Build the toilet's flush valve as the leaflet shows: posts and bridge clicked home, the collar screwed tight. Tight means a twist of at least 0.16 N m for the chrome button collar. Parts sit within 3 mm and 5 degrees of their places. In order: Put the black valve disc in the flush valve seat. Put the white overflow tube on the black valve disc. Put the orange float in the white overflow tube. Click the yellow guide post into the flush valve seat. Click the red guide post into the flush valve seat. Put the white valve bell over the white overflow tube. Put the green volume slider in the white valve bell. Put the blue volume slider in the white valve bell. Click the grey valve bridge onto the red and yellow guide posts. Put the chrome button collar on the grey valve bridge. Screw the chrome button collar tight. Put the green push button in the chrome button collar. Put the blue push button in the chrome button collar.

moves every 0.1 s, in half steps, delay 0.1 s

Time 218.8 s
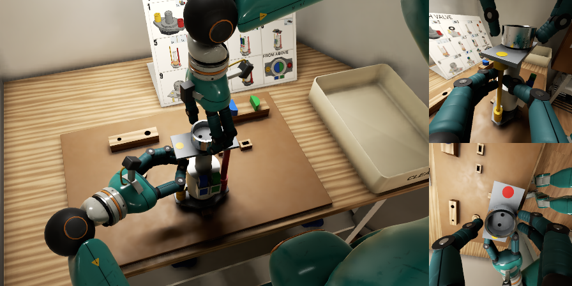C552 R504629361500600500564500423058t500462646i512537647m488537647e574558384 L492646356565522573574504433002t500510645i512491647m488490647e494663258

R498502499500392500500
R500500500500392500500
R501500498498394499500e500510504
R501500498498392499500
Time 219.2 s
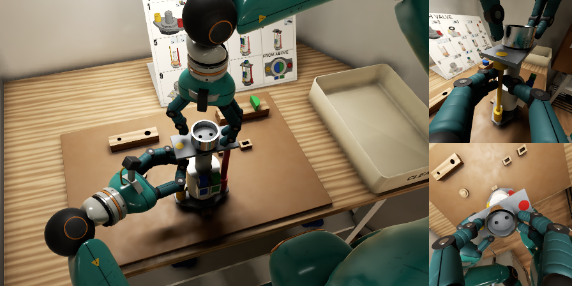C552 R503629361501600500600499495058t500462646i512537647m488537647e573562385 L492646356565522573574504433002t500510645i512491647m488490647e494663258

R500500500499392502500
R500500500499392502500
R503500499500392500500e499510502
R501500498500392500500
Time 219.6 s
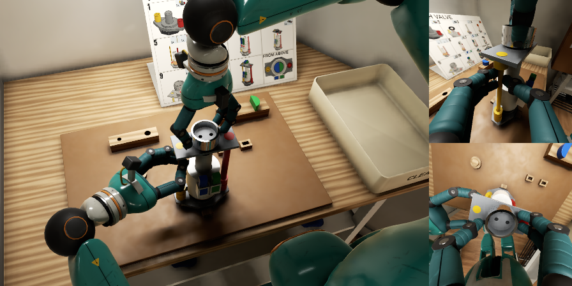C552 R504629361501600500572499569058t500462646i512537647m488537647e573565386 L492646356565522573574504433002t500510645i512491647m488490647e494663258

R500498500500394500500
R502502501498392499500
R502500501498392499500e501508503
R500500500499392502500
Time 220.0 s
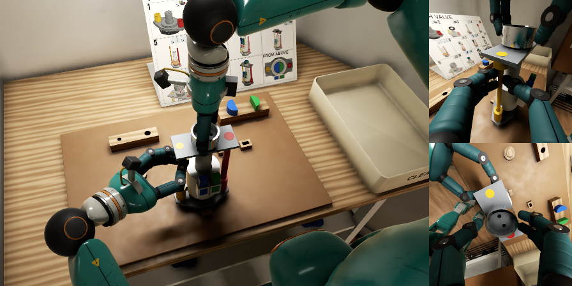C552 R504629361501600500498500600058t500462646i512537647m488537647e573568387 L492646356565522573574504433002t500510645i512491647m488490647e494663258

R500498500499400502500
R502500501500438500500
hold
hold
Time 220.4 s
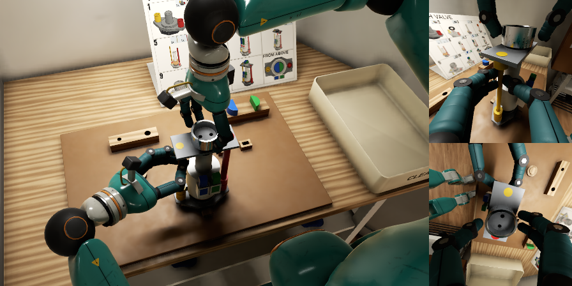C552 R504629361500600500444500583058t500462646i512537647m488537647e573570388 L492646356565522573574504433002t500510645i512491647m488490647e494663258

hold
Rt500505500i500495500m500495500
R498502499
R498502499499500497500t500505500i500495500m500495500
Rt500506500i500495500m500495500
R500500500500500500500t500506500i500495500m500495500
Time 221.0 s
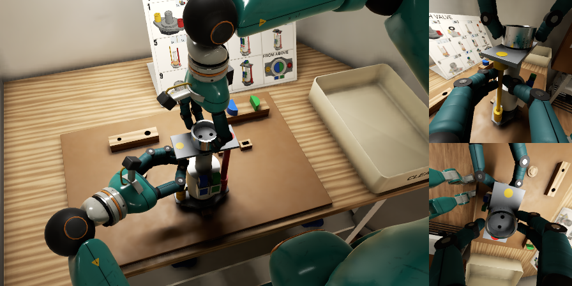C552 R504629361501600500444501583050t500466646i512533647m488533647e573570387 L492646356565522573574504433002t500510645i512491647m488490647e494663258

R500498500502502501500t500501500i500499500m500499500
R500500500500518500500t500504498i500497499m500496499
R500500500500538500500t500509497i500494498m500493498
R500500500502568501500t500513497i500491498m500491498
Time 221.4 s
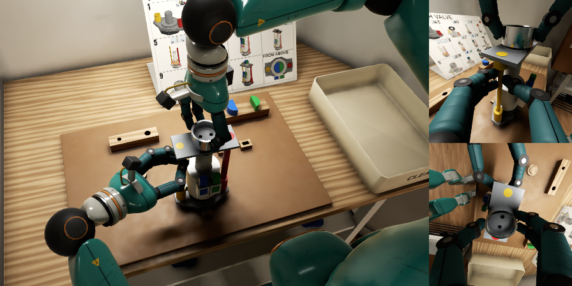C552 R504629361501600500449501586047t500468646i512531647m488532647e573570387 L492646356565522573574504433002t500510645i512491647m488490647e494663258

R500500500502592501500e501484496
R500498500500604500500m500491498
R500498500500608500500
R500500500503606499500
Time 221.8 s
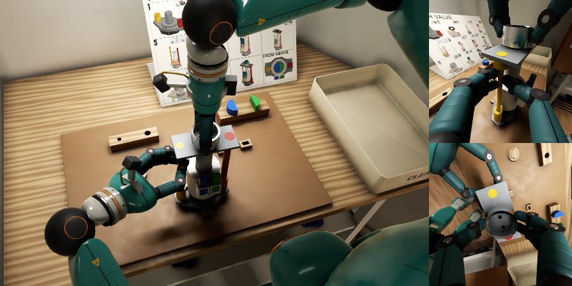C552 R504629361501600500509500600045t500469645i512530646m488531647e573567387 L492646356565522573574504433002t500510645i512491647m488490647e494663258

R500500500503606499500
R498500499500606500500e500482496
R500500500500608500500
R500500500503608499500
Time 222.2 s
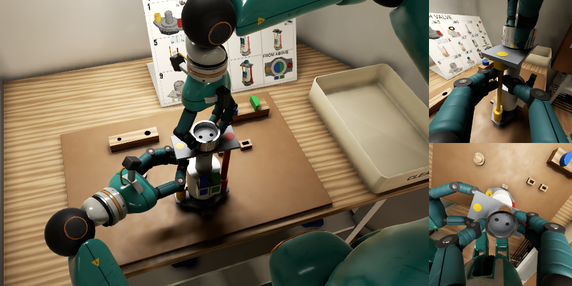C552 R503629361501600500578499562045t500469645i512531646m488531647e573565386 L492646356565522573574504433002t500510645i512491647m488490647e494663258

R500500500503606499500
R500500500501606498500
R500500500501606498500e500482494
R500500500503606499500
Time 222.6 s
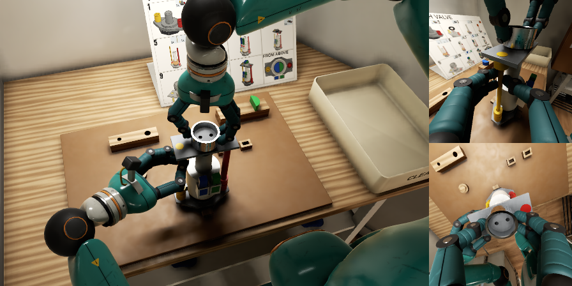C552 R503629361501600500599499486045t500469645i512531646m488531647e573562385 L492646356565522573574504433002t500510645i512491647m488490647e494663258

R500500500502606501500
R501500498500608500500
R502500501501608498500
R500500500501606498500e497480490
